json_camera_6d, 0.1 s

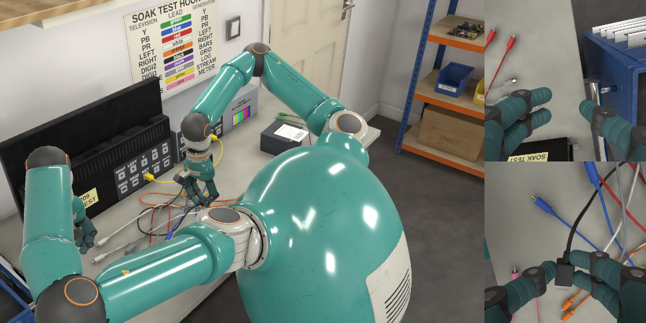R -109 104 1270, 2 80 60, -78 -36 50, 11, tips 0 -16 145, 12 11 145, -12 13 146. L -360 184 981, -7 75 66, -80 35 -49, 26, tips 0 22 146, 12 -21 147, -12 -21 147. Base. Camera 1785, 1 -82 -57
{"right": {"position": [-0.109, 0.104, 1.270], "rotation": [-0.621, 0.480, -0.620, -0.784, -0.364, 0.503], "gripper": 0.011, "thumb": [0.000, -0.016, 0.145], "index": [0.012, 0.011, 0.145], "middle": [-0.012, 0.013, 0.146]}, "left": {"position": [-0.360, 0.184, 0.981], "rotation": [0.592, 0.561, -0.578, -0.803, 0.346, -0.486], "gripper": 0.026, "thumb": [0.000, 0.022, 0.146], "index": [0.012, -0.021, 0.147], "middle": [-0.012, -0.021, 0.147]}, "base": [0.000, 0.000, 0.000]}

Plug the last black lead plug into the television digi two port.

{"right": {"position": [-0.145, 0.081, 1.287], "rotation": [-0.316, 0.581, -0.750, -0.949, -0.192, 0.251], "gripper": 0.000, "thumb": [0.000, -0.002, 0.140], "index": [0.012, 0.003, 0.142], "middle": [-0.012, 0.002, 0.142]}, "left": {"position": [-0.360, 0.184, 0.981], "rotation": [0.592, 0.561, -0.579, -0.803, 0.346, -0.486], "gripper": 0.026, "thumb": [0.000, 0.022, 0.146], "index": [0.012, -0.021, 0.147], "middle": [-0.012, -0.022, 0.147]}, "base": [0.000, 0.000, 0.000]}
